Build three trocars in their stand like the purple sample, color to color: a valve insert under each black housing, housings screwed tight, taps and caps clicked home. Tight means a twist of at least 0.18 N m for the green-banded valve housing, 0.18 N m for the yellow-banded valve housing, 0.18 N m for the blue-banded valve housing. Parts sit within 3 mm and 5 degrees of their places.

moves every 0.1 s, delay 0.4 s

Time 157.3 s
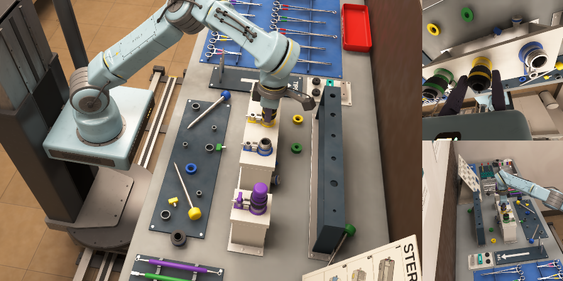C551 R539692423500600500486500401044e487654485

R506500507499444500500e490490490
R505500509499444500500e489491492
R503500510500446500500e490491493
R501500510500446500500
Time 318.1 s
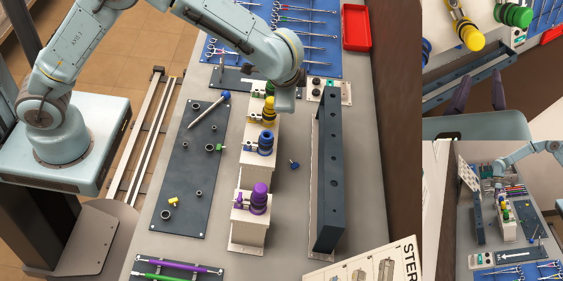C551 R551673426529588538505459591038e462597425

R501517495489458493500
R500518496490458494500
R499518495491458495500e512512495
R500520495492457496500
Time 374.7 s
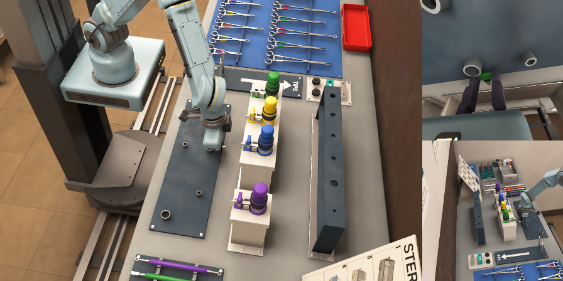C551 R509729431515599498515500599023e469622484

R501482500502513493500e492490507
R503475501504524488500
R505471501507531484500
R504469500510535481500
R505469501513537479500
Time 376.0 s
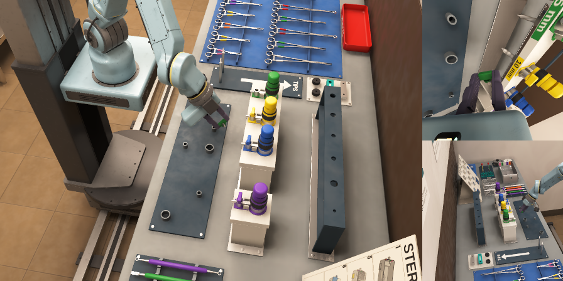C551 R513702432562578492575444534023e451609492

R516483511531521476500
R517486513532518475500
R518488515533516475500
R518491516534513475500
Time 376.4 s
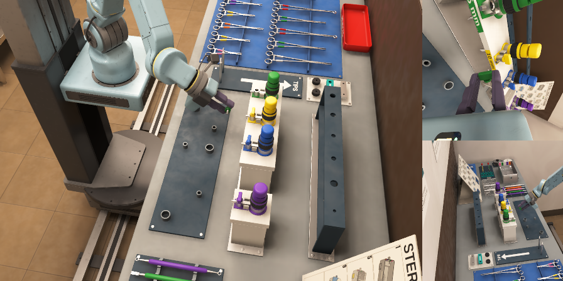C551 R517691434581557488554419476023e446606494

R519494517534510474500
R518499518534507475500
R517504518532504476500
R512509514525501481500
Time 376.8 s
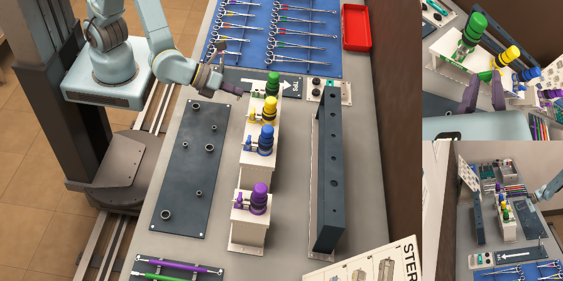C551 R524685440594532484511432427023e447607494

R507512508518500486500
R503509503510500492500
R501506502505499496500
hold
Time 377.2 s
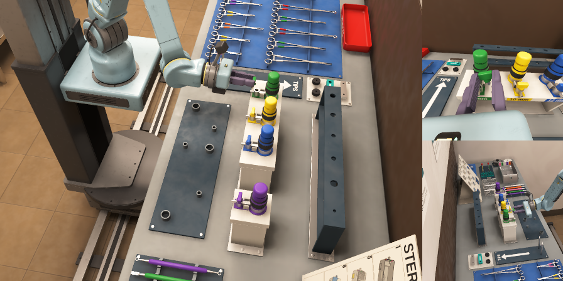C551 R532683448598504482483479404023e454611490

hold
R501500501500500500500
hold
R500500500
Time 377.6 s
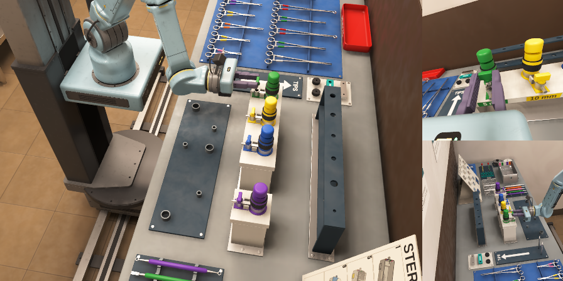C551 R534687450598493481481500402023e459616484

hold
hold
R500502500
R500503500
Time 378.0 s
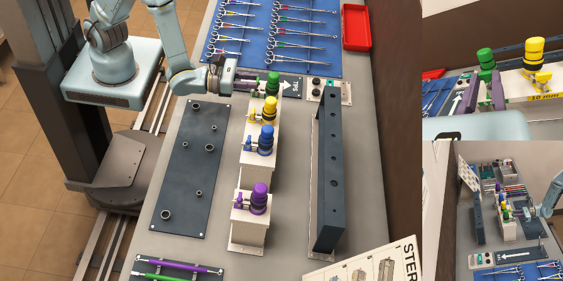C551 R534688450598493481481501402023e459616484

R500505500
R500506500
R500506500
R500506500
R500505500
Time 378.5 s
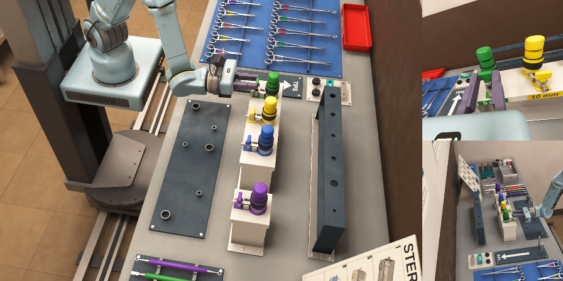C551 R534688450598493481481501402023e460616483

R500505500
R500506500
R500506500
R500506500
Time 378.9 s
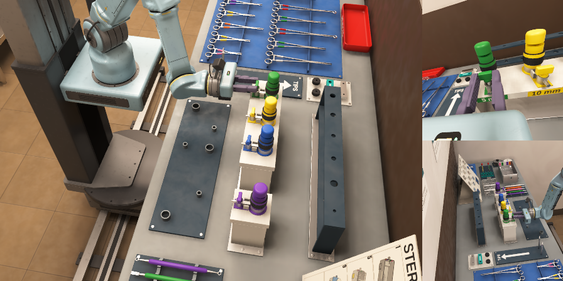C551 R534691450598493482482501402023e461618482

R500507500
R500509500
R500511500
R501513500
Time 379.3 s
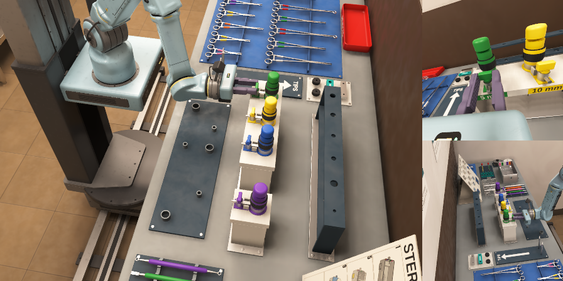C551 R534693450598493481481501402023e462620480

R501501500500500502500
hold
hold
hold
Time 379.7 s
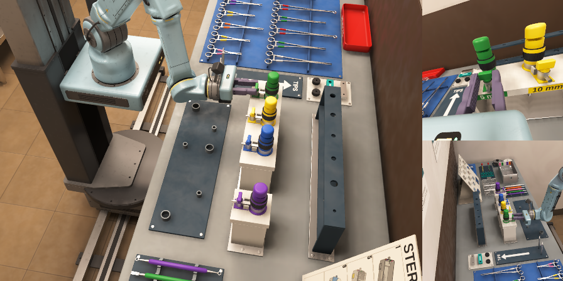C551 R533693450598491481481501402023e463621479

hold
hold
R500500500500500501510
R500500500500500501509
R499500500500500501500
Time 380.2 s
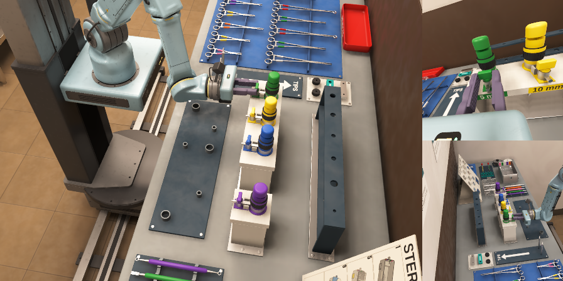C551 R534693450598492481481501402023e463620480

hold
hold
R500500498
R500500497
hold
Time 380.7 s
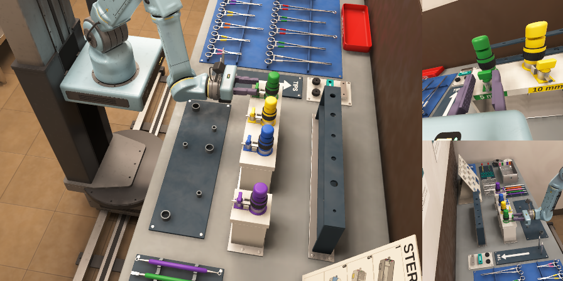C551 R534694450598493481481501402032e463620480

hold
hold
R495496501
R489492502
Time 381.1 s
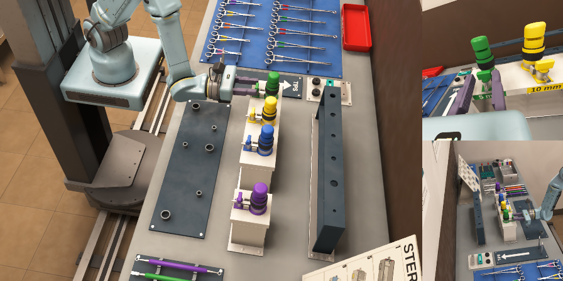C551 R534693449598493481481501402032e462620480

R485489503
R482487503500500500540
R478483504
R475481505
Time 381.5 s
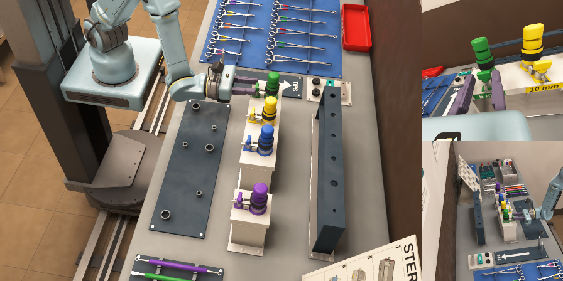C551 R532692449598493481481501402032e462619480

R475481505
R476482505
R483487503
R490493501
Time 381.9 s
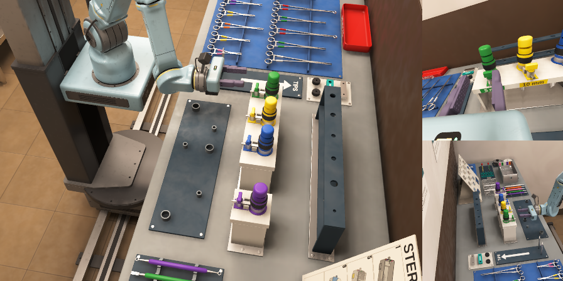C551 R523686451598493481481501402049e455614484

R496497501
hold
hold
hold
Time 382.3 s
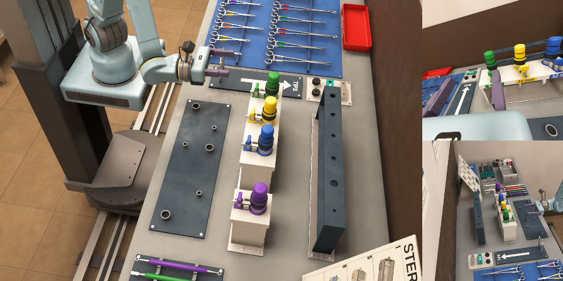C551 R514679453598493481481501402072e446608490

hold
hold
hold
hold
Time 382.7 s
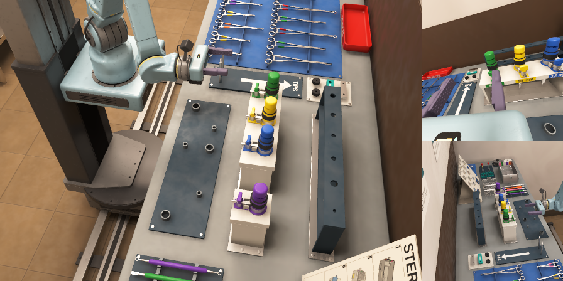C551 R514678453598493481481501402072e445607491

hold
hold
hold
hold
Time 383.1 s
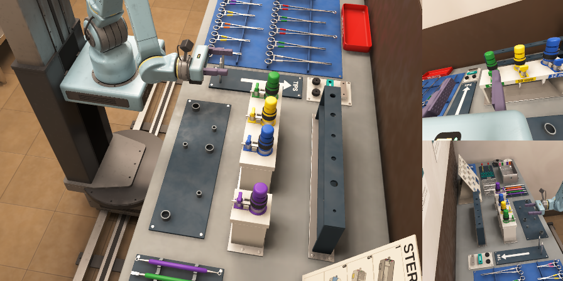C551 R514678453598493481481501402072e445607491

hold
hold
hold
hold
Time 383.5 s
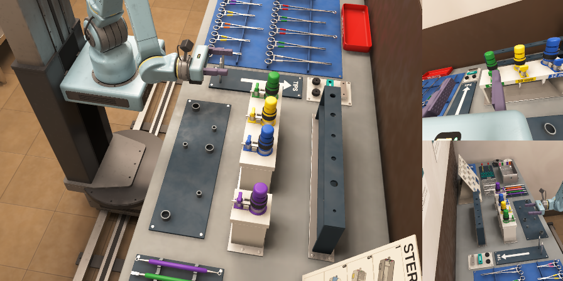C551 R514678453598493481481501402072e445607491

done
